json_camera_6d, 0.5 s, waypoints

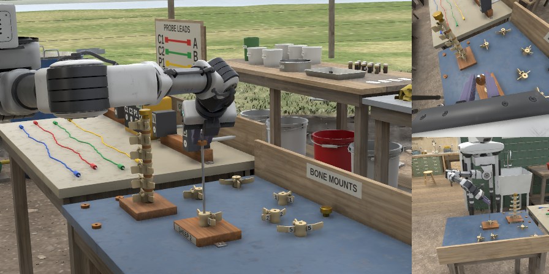R -9 1 1517, -15 53 84, 97 -7 22, 21. Base. Camera 546, -3 -98 -21
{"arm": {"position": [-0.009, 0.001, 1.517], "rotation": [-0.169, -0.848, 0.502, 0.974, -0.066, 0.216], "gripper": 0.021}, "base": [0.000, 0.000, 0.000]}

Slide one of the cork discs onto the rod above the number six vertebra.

{"arm": {"position": [-0.005, 0.097, 1.537], "rotation": [-0.179, -0.845, 0.503, 0.972, -0.073, 0.224], "gripper": 0.000}, "base": [0.000, 0.000, 0.000]}
